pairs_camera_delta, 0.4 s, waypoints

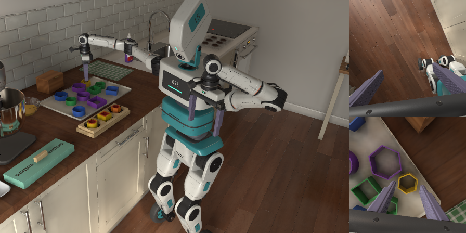R -584 -261 2284, -8 87 49, -28 -49 82, 63. L 114 34 1383, -8 86 50, -66 -42 62, 128. Base. Camera 1017, 8 -86 -50

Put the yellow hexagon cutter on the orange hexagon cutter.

R: position x=-2 y=+24 z=+14 rotation rx=+0.0 ry=+0.0 rz=-0.1 | L: position x=+0 y=+0 z=+0
